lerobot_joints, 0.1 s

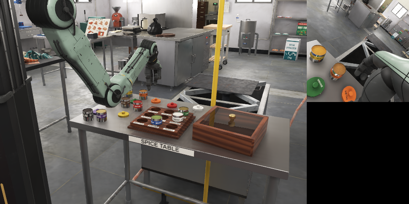R joints -53 28 95 11 -88 -16, 420 544 107, 0 -1 -100, 32 95 -1, 68, tips 20 12 148, 31 99 150, 8 100 150, -14 49 80. Torso joints 663. Base. Camera 331 -898 558, 7 93 -36, 100 -7 0
{"j1.pos": -52.9, "j2.pos": 27.5, "j3.pos": 95.2, "j4.pos": 10.9, "j5.pos": -87.6, "j6.pos": -15.5, "grip.pos": 59, "thumb_x.pos": 19.6, "thumb_y.pos": 12.4, "thumb_z.pos": 148.5, "index_x.pos": 31.2, "index_y.pos": 99.2, "index_z.pos": 150.1, "middle_x.pos": 8.1, "middle_y.pos": 99.5, "middle_z.pos": 149.9, "ring_x.pos": -13.6, "ring_y.pos": 48.7, "ring_z.pos": 79.5, "t1.pos": 663.3, "forward.pos": 0.0, "left.pos": 0.0, "turn_left.pos": 0.0}

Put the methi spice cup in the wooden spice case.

{"j1.pos": -58.4, "j2.pos": 29.2, "j3.pos": 91.1, "j4.pos": 5.6, "j5.pos": -83.7, "j6.pos": -7.7, "grip.pos": 59, "thumb_x.pos": 18.9, "thumb_y.pos": 12.7, "thumb_z.pos": 148.5, "index_x.pos": 31.2, "index_y.pos": 99.3, "index_z.pos": 150.1, "middle_x.pos": 8.1, "middle_y.pos": 99.7, "middle_z.pos": 149.9, "ring_x.pos": -13.5, "ring_y.pos": 48.7, "ring_z.pos": 79.6, "t1.pos": 663.2, "forward.pos": 0.2, "left.pos": 0.0, "turn_left.pos": 0.0}
